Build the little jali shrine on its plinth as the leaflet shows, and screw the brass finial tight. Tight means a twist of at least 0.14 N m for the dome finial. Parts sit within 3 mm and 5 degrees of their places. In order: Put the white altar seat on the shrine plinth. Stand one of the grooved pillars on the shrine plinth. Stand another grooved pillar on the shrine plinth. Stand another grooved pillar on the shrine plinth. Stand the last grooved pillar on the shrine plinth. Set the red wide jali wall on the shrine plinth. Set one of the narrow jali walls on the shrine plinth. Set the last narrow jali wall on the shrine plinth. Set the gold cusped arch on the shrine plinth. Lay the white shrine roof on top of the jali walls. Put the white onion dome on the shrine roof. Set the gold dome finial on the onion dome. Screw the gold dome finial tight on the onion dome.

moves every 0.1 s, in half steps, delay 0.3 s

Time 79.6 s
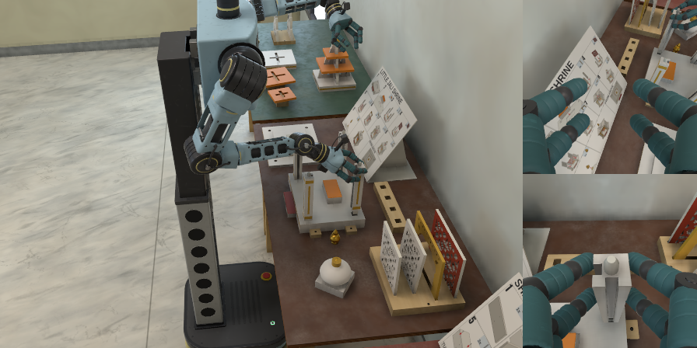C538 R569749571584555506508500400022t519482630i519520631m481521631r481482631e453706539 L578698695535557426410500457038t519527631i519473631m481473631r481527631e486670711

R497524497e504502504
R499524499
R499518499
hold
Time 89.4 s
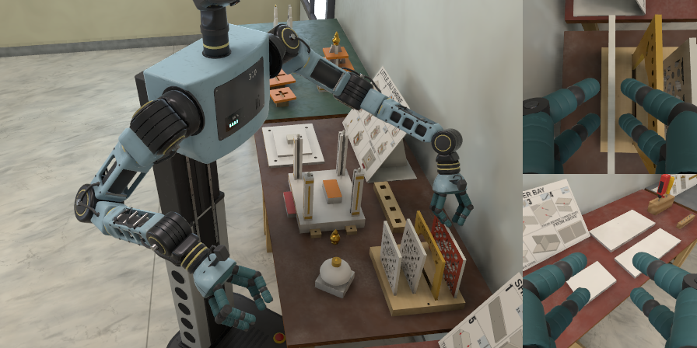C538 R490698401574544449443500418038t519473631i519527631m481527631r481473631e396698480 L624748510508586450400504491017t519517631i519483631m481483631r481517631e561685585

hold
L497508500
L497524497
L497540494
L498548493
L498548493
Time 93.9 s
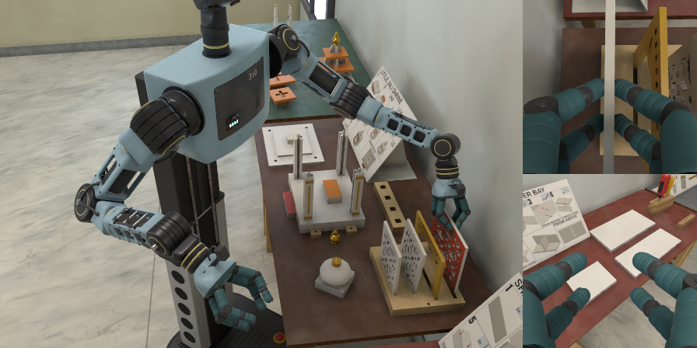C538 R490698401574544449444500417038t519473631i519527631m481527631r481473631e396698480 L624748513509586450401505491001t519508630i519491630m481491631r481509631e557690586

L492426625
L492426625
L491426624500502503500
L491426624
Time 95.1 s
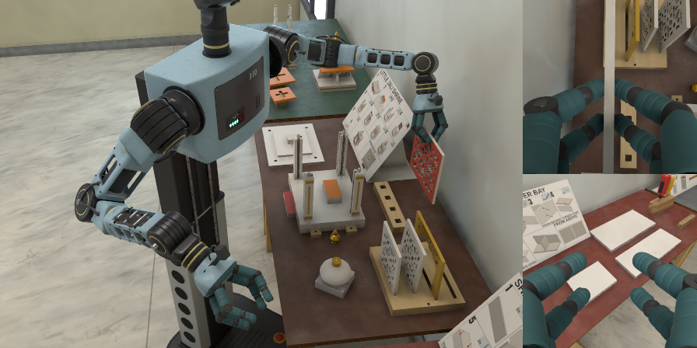C538 R490698401574544449444500417038t519473631i519527631m481527631r481473631e396698479 L617716568507586450400502490001t519508630i519491630m481491631r481509631e543673627

L376464574
L376464571502500504500t500481489
L375466570
L377466567e388504504
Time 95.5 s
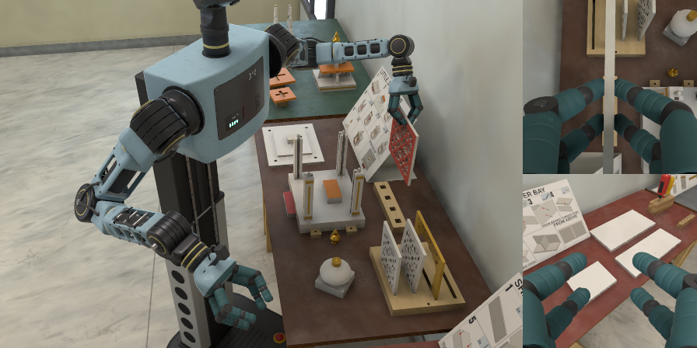C538 R490698401574544449444500417038t519473631i519527631m481527631r481473631e397698479 L597707582507586449400502491001t519508630i519491630m481491631r481509630e521681633

L384472563e390488506
L406492550502502504500
L434512535
L463518520
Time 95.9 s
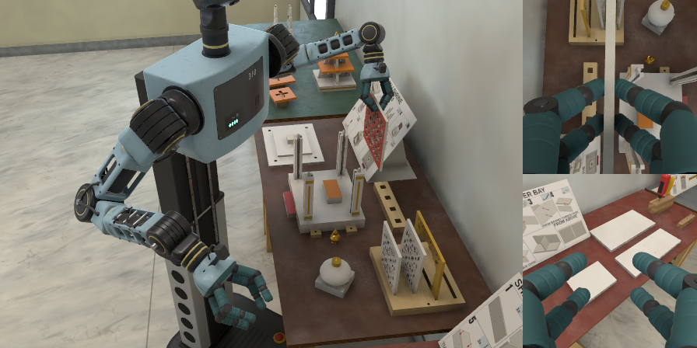C538 R489698401574544449443500418038t519473631i519527631m481527631r481473631e397698479 L578702593507586450400502490001t519508630i519491630m481491631r481509630e502684633

hold
L494506503500500503500
hold
hold
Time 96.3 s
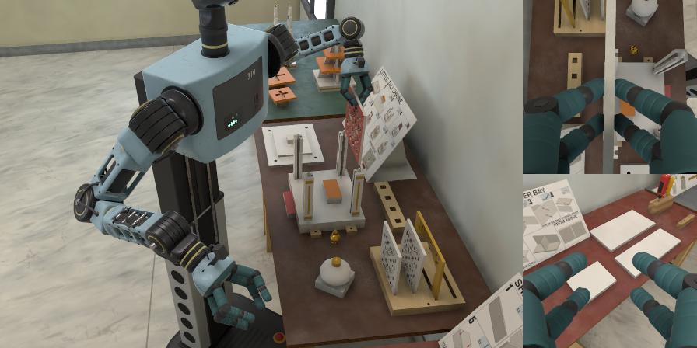C538 R489698401574544449443500418038t519473631i519527631m481527631r481473631e397698479 L567702598505586450400501491001t519508630i519491630m481491631r481509630e494683632

hold
hold
hold
L503500497
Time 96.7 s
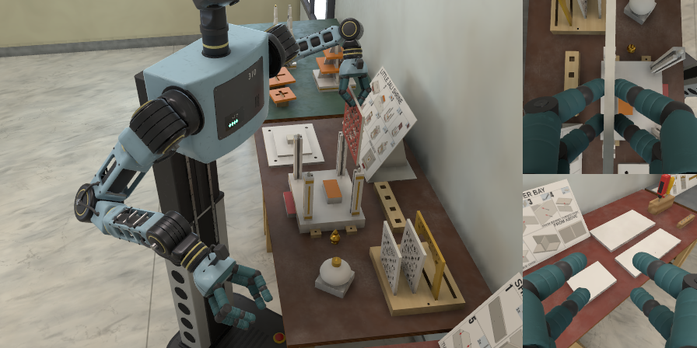C538 R489698401574544449443500418038t519473631i519527631m481527631r481473631e397698479 L567703599504587450400500491001t519508630i519491630m481491631r481509630e493683632

hold
hold
L499498499
L499498499
hold
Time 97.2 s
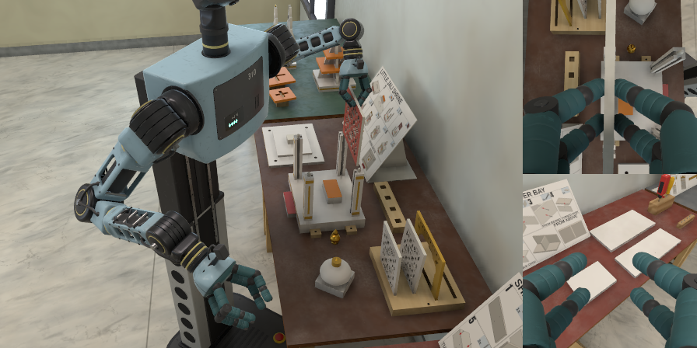C538 R489698401574544449443500418038t519473631i519527631m481527631r481473631e397698479 L567703599504587450400500491001t519508630i519491630m481491631r481509630e494683632

hold
R509504517501490496500t500487500i500512500m500512500r500487500e486488501
R520510537503480494500t500484500i500516500m500516500r500484500e477480501
R533518565502468491500e466470502
R543522584501460490500t500493500m500508500e463466499 Lt500481490m500532478
R549524601502454489500
R552526612502452489500
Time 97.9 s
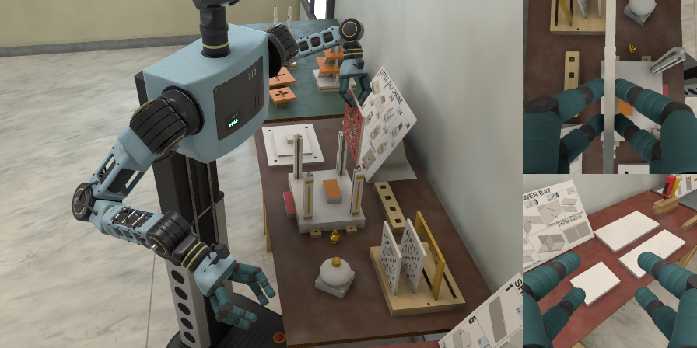C538 R491699405578543454449501414060t519461631i519538631m481538631r481462631e394695480 L567703598504587450400500491001t519508630i519491630m481491631r481509630e494683632

R553526621505452488500
R552526625505452488500
R549524631504454490500
R545524632502454489500
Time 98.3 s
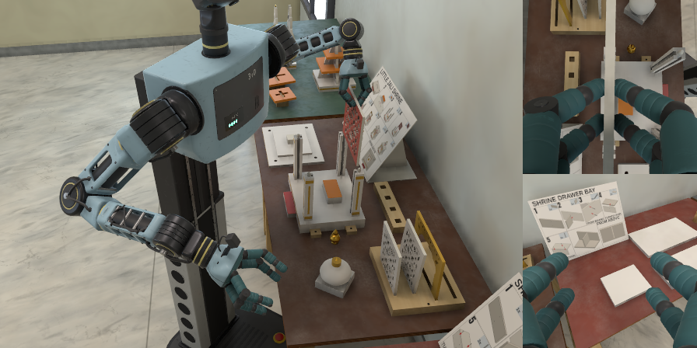C538 R499702419588539472468504405070t519457631i519543631m481543631r481457631e389691479 L567703599504587450400500491001t519509630i519491630m481491631r481509631e494683632

R539522635504456490500
R534522636504458490500
R527520637504458490500
R523520639504458490500
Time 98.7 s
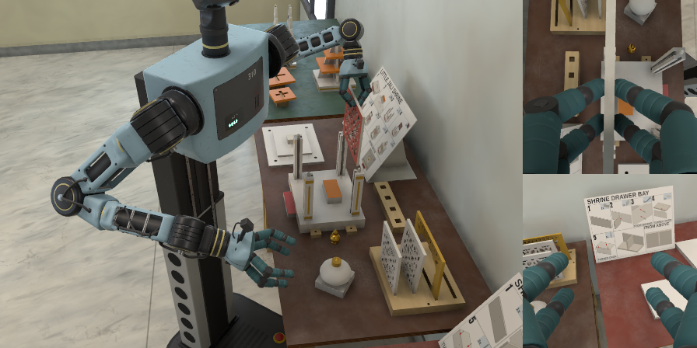C538 R508707443594533499496507400070t519457631i519543631m481543631r481457631e387688476 L567703599504587450400500491001t519509630i519491630m481491631r481509631e494683632

R528522639504456490500
R537524635504454490500
R544524634502452489500
R546524631502450489500
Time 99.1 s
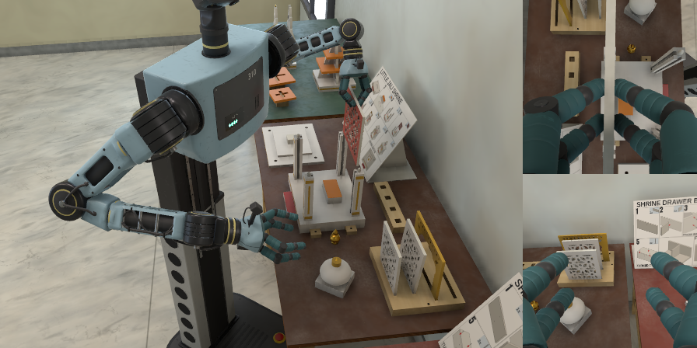C538 R512710466594527520519508402070t519457631i519543631m481543631r481457631e388689474 L567703599504587450400500491001t519509630i519491630m481491631r481509631e494683632

R546526631502450489500e574560486
R546526631504450490500
R546524634504450490500
R546524634502450489500
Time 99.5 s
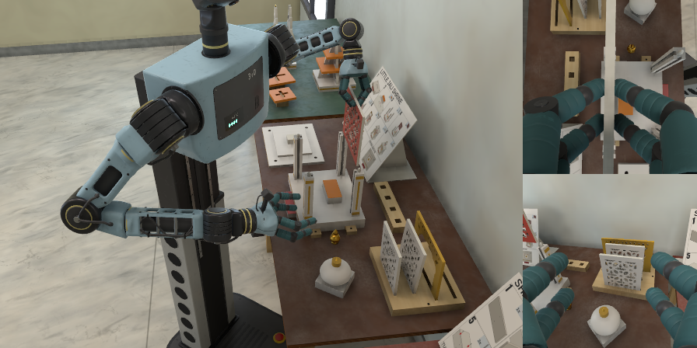C538 R519714488588521544543507410070t519457631i519543631m481543631r481457631e397697470 L567703599504587450400500491001t519509630i519491630m481491631r481509631e494683632

R546524634501450490500
R546524634501450490500
R546522631501452490500
R543522625501454490500
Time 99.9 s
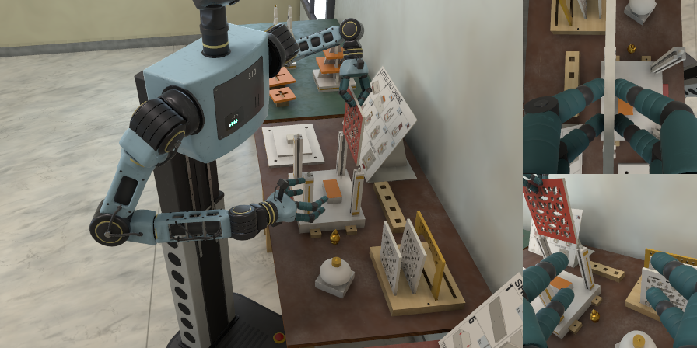C538 R526718508576516563563506423070t519457631i519543631m481543631r481457631e408705471 L567703599504587450400500491001t519509630i519491630m481491631r481509631e494683632

R538518607501460490500
R528514585501468493500
R517508553
R507502525500490497500 Lt500482491i500531479
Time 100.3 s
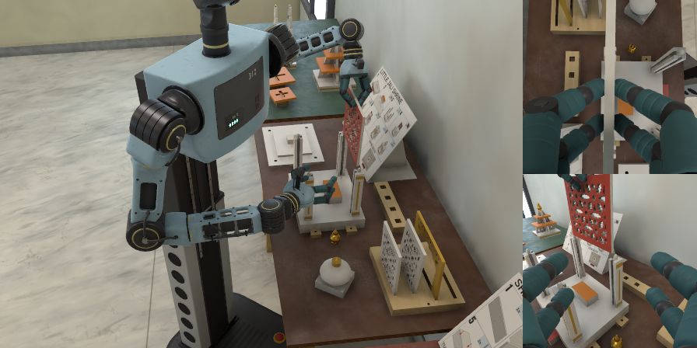C538 R534722532556510582583502444070t519457631i519543631m481543631r481457631e430712475 L567703599504587450400500491001t519509630i519491630m481491631r481509631e494683632

hold
hold
hold
hold
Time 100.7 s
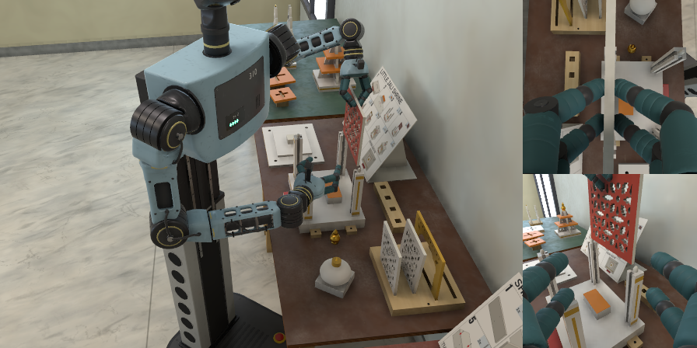C538 R537724541547508588588500453070t519457631i519543631m481543631r481457631e437713476 L567703599504587450400500491001t519509630i519491630m481491631r481509631e494683632

hold
R499500499
R500500494
hold
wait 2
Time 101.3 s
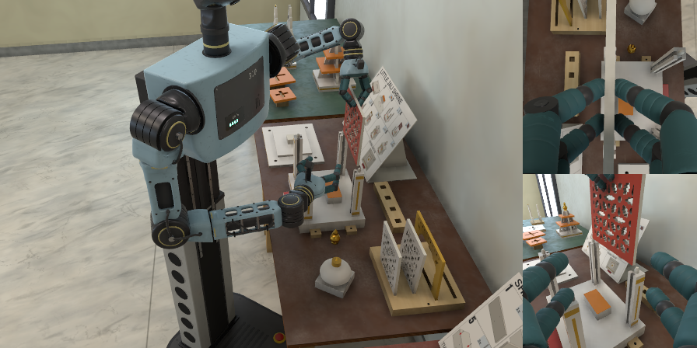C538 R537724541546509588589500454070t519457631i519543631m481543631r481457631e437713476 L567703599504587450400500491001t519509630i519491630m481491631r481509631e494683632

R499500499
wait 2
L496510499500498497500
L496520499501498496500
L496524499
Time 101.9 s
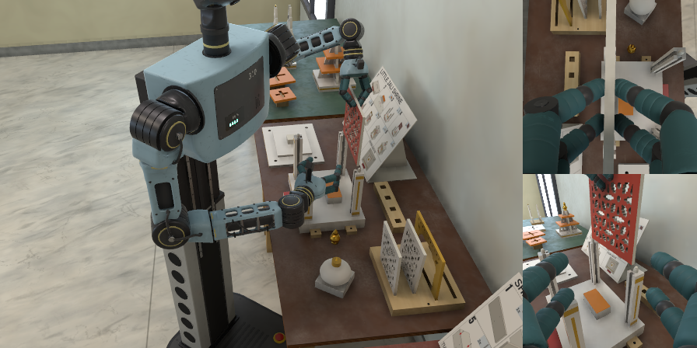C538 R537724541546509588589500454070t519457631i519543631m481543631r481457631e437713476 L567703599504587450400500491001t519509630i519491630m481491631r481509631e494683632

L497522497
L497520497
L499520499
hold
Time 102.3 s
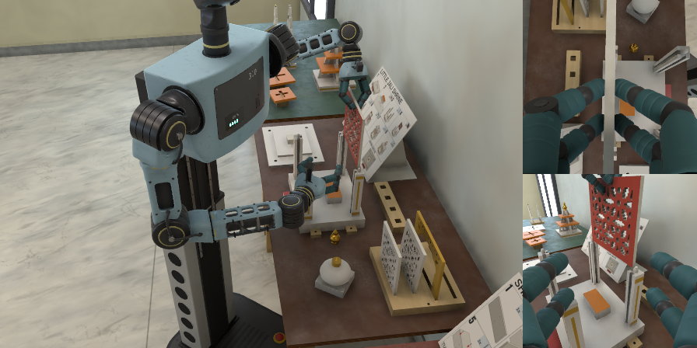C538 R537724541546509588589500454070t519457631i519543631m481543631r481457631e437713476 L567707599506587450400502490001t519509630i519491630m481491631r481509631e491684631

hold
hold
hold
L499526499
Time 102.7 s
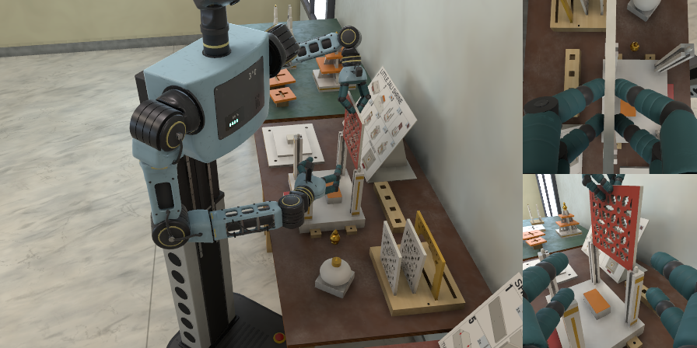C538 R537724541546509588589500454070t519457631i519543631m481543631r481457631e437713476 L567709598506587450400502490001t519509630i519491630m481491631r481509631e491684630

L499554499
L499584499
L497600500
L496610499
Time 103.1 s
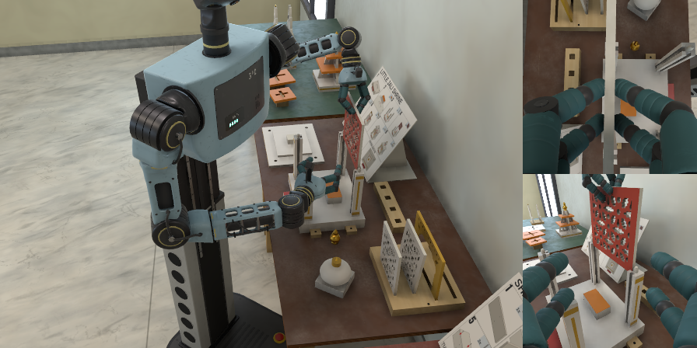C538 R537724541546509588589500454070t519457631i519543631m481543631r481457631e437713476 L567712599506587451400502490001t519509630i519491630m481491631r481509631e490685630

L496612499
L496614499
L499610499
L497598500
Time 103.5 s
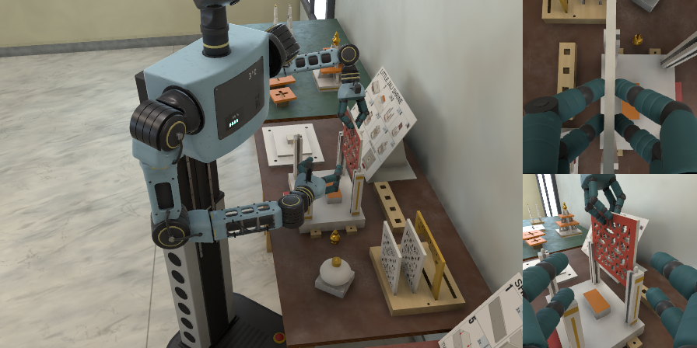C538 R537724541546509588589500454070t519457631i519543631m481543631r481457631e437713476 L567728599506586450400501490001t519509630i519491630m481491631r481509631e487688626

L497580500
L496558499
L497540497
L499522499
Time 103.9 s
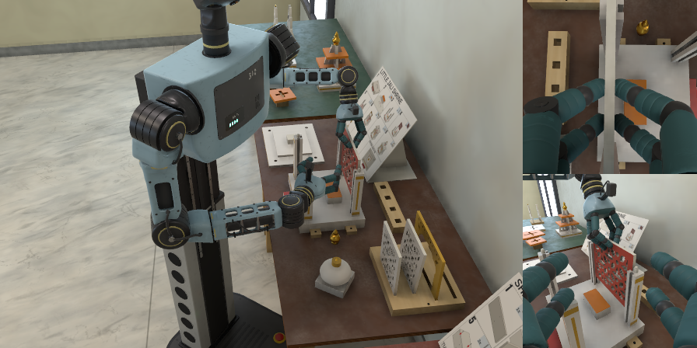C538 R537724541546509588589500454070t519457631i519543631m481543631r481457631e437713476 L567744599506586450400501490001t519509630i519491630m481491631r481509631e488691624

hold
hold
hold
hold
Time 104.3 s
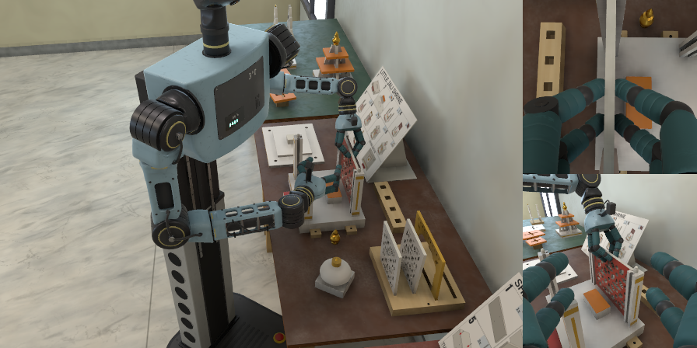C538 R537724541546509588589500454070t519457631i519543631m481543631r481457631e437713476 L567753599506587450400502490001t519509630i519491630m481491631r481509631e488693622

Lt500486494i500524485m500526484r500475485
L499500499t500495498i500509496m500509496r500491496
Lt500501500i500499500m500499500r500501500
Lt500503500i500497500m500497500r500503500
L499500499t500505500i500495500m500495500r500505500
Lt500507500i500494500m500494500r500507500
Lt500505500
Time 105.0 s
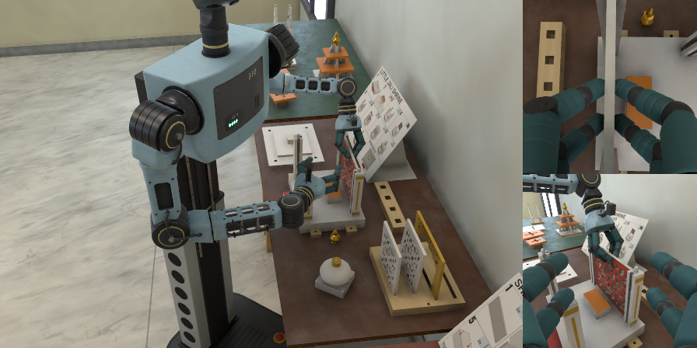C538 R537724541546508588589500454070t519457631i519543631m481543631r481457631e437713476 L567753599506587451400502490005t519510631i519489631m481489631r481510631e488693622

Lr500503500
hold
hold
R497498494 L499494499
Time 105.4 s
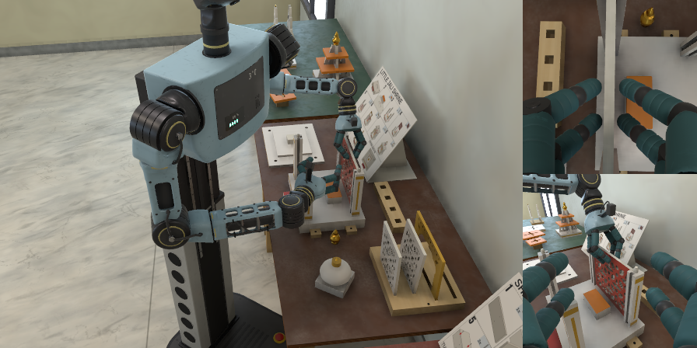C538 R537724541546509588589500454070t519457631i519543631m481543631r481457631e437713476 L567753599506587451400502490017t519517631i519484631m481484631r481517631e488693622

R487490475497502503500 L499474499
R473480449496506504500 L500450497
R459468417495510506500e440490459 L503432481503500500500
R447460395493512505500e425484449 L511428461
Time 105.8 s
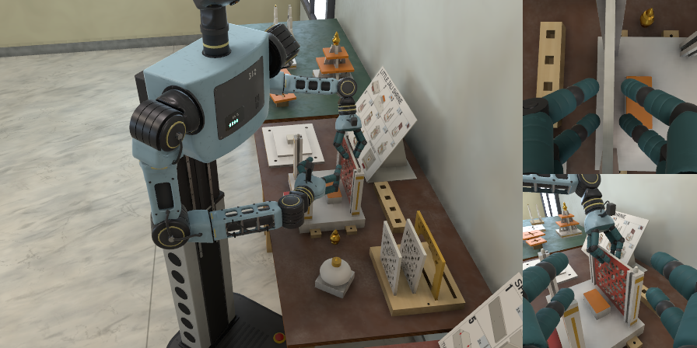C538 R537723540546509588588500453070t519457631i519543631m481543631r481457631e437713476 L567752599506587451400502490018t519517631i519483631m481483631r481517631e488692623

R440454381492512506500e419476440 L522438428507500501500
R437450376492514506500 L533452401509500502500
R438450374493514507500 L541464380513500504500
R441450374493514507500 L545472373513500504500
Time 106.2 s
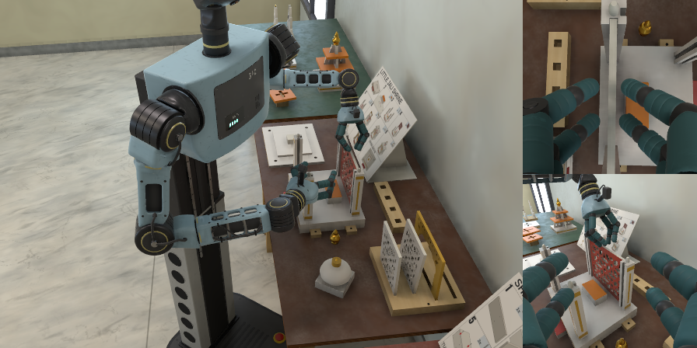C538 R530718524552514584585501448070t519457631i519543631m481543631r481457631e426711468 L569741594506588452401502490018t519517631i519483631m481483631r481517631e489691624

R448450372492514506500 L544478370513500504500
R455452371492512506500 L546484369511500502500
R462454366492512506500 L546488369511500502500
R468456363492512506500 L546494369513500501500
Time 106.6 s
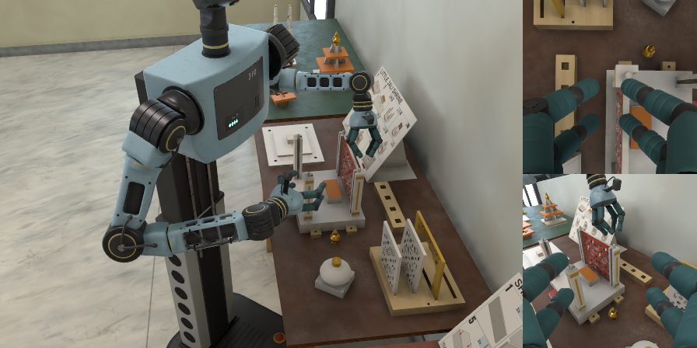C538 R520710503558521579580502441070t519457631i519543631m481543631r481457631e412703457 L576736574504591459400500490018t519517631i519483631m481483631r481517631e503695624

R463456365493512505500e460454467 L546496369514500502500
R456454366493514505500e458454478 L546498369514500502500
R443454373493514505500e450454493 L546502369511500502500
R433452377492514506500e449458503 L546506369511502502500
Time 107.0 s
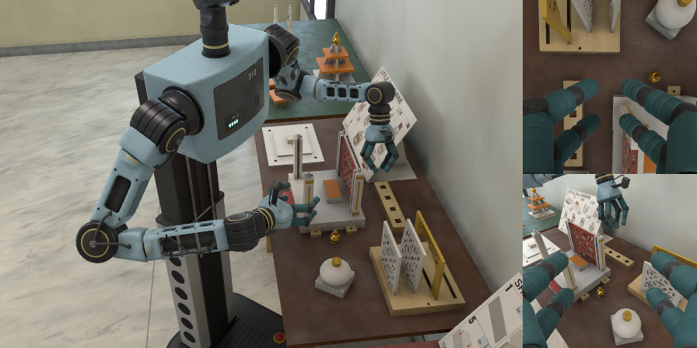C538 R515703481562527573576502435070t519457631i519543631m481543631r481457631e405695448 L583736552502594466400499491018t519517631i519483631m481483631r481517631e523698617

R421450385492514506500 L544516370511502502500
R415446391492516509500 L544524370513502501500
R414444393492516509500 L543532375513500501500
R418444391490516508500 L539538382510500501500
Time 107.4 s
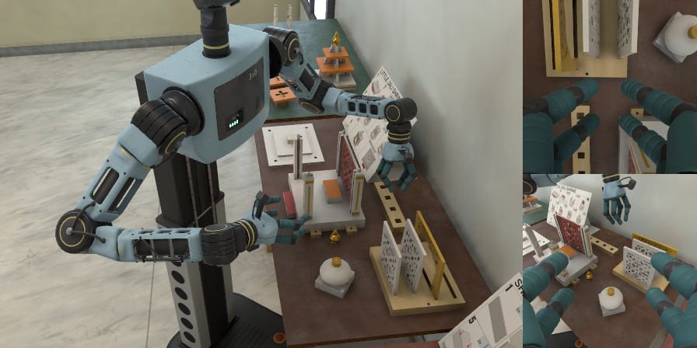C538 R505696460567532567570501429070t519457631i519543631m481543631r481457631e396688448 L591737531499596474400497491018t519517631i519483631m481483631r481517631e540700600

R425446389490516508500 L533536401508502500500
R433450389490514508500 L524530422506502500500
R445458402492512506500 L515518451
R459466423495510506500
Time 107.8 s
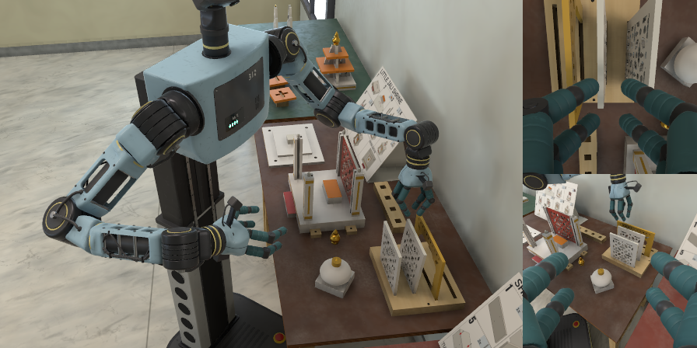C538 R492687442571539559563501423070t519457631i519543631m481543631r481457631e391684451 L598743512498598481401496491018t519517631i519483631m481483631r481517631e549699580

R473478452497506503500
hold
hold
hold
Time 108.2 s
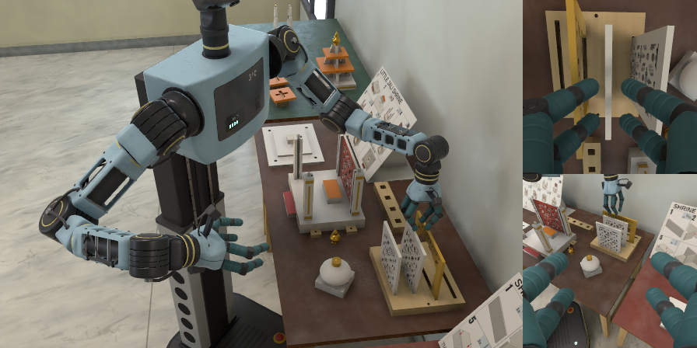C538 R485682428573544553559500419070t519457631i519543631m481543631r481457631e392682448 L600745506498598482400496491018t519517631i519483631m481483631r481517631e551697573

hold
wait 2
R499498504
R499498507 L499500504
hold
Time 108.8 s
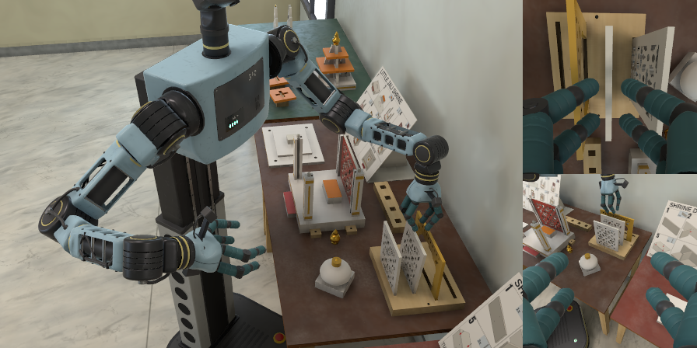C538 R485681427573544553558500419070t519457631i519543631m481543631r481457631e392682448 L600745506498598482400496491018t519517631i519483631m481483631r481517631e551697573

hold
hold
hold
L500516503
L500534503
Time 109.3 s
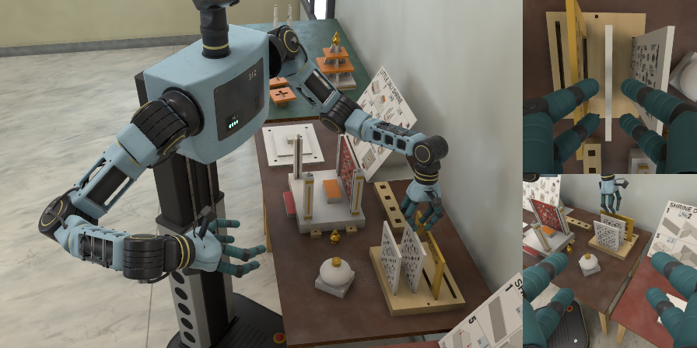C538 R485681427573544553558500419070t519457631i519543631m481543631r481457631e392682448 L600746506498598482400496491018t519517631i519483631m481483631r481517631e551697573

L499548501
L499552501
L497550500
L497544500
L499532501
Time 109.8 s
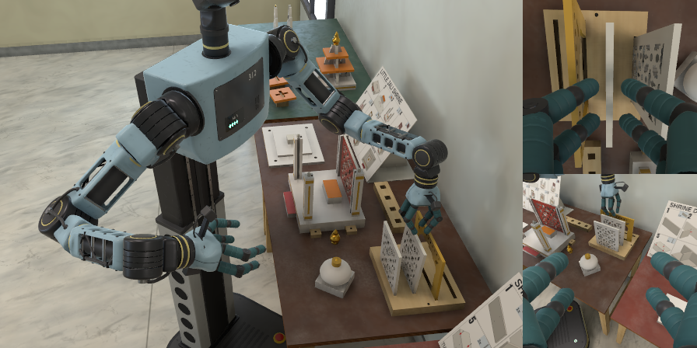C538 R485681427573544553558500419070t519457631i519543631m481543631r481457631e392682448 L601751506498598482400496491018t519517631i519483631m481483631r481517631e550698572

L500520503
hold
hold
L497500503
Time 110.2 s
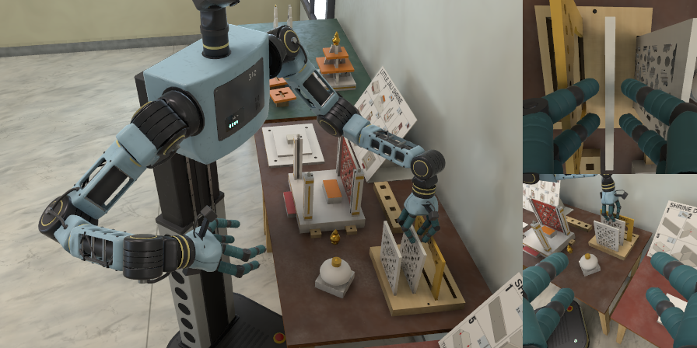C538 R485681427573544553558500419070t519457631i519543631m481543631r481457631e392682448 L600757506498598482400496491018t519517631i519483631m481483631r481517631e549699571

Lt500496500i500504500m500505500r500496500
hold
Lm500505500r500496500
Lt500496500i500504500m500505500r500495500
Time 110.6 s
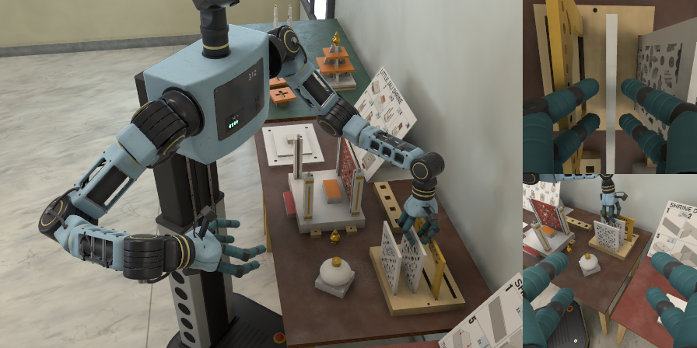C538 R485681427573544553558500419070t519457631i519543631m481543631r481457631e392682448 L600759506498598482400496491018t519517631i519483631m481483631r481517631e549699571

Li500504500m500505500
Lt500496500i500504500m500505500r500496500
Lt500496500i500504500m500501500r500501500
Lt500497499i500505498m500507497r500494498
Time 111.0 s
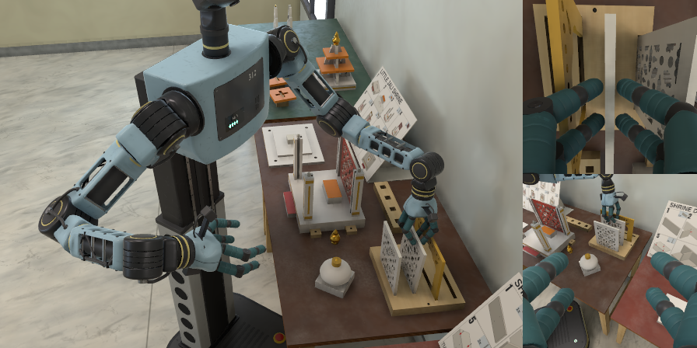C538 R485681427573544553558500419070t519457631i519543631m481543631r481457631e392682448 L600759506498598482400496491008t519512631i519488631m481489631r481512631e549699571

Lt500489495i500517492m500520490r500481491
Lt500482490i500528483m500531481r500470482
Lt500479488i500531480m500533478r500468479
Lt500480488i500530480
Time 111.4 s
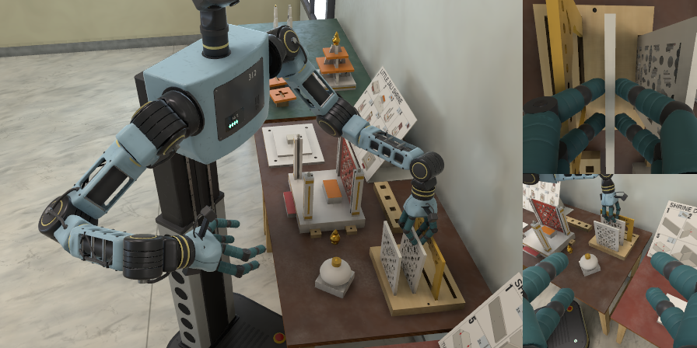C538 R485681427573544553558500419070t519457631i519543631m481543631r481457631e392682448 L600759506498598482400496491004t519510631i519490631m481491631r481510631e549699571

Lt500481489
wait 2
L500480503
L500460503
L500440503
L499426501
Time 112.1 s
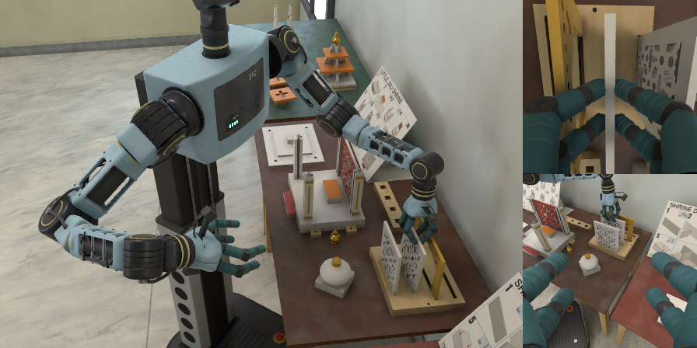C538 R485681427573544553558500419070t519457631i519543631m481543631r481457631e392682448 L600759506498598482400496491001t519509630i519491630m481492631r481509631e549699571

L499406501
L499388501
L499372501
L499364501
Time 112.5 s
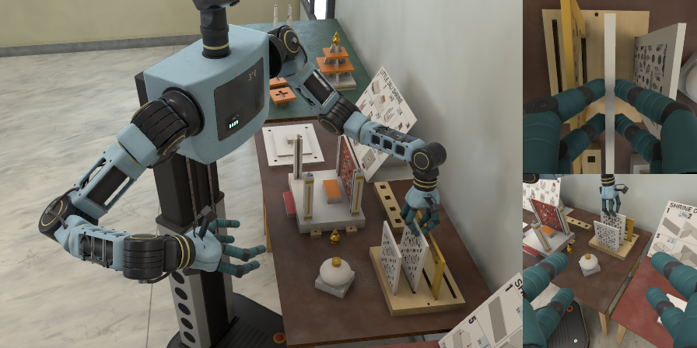C538 R485681427573544553558500419070t519457631i519543631m481543631r481457631e392682448 L600747506498598482400497491001t519509630i519491630m481492631r481509631e550698573

L499362501501500501500
L499360501e548448495
L499362501e560432505
L499368501e564422512
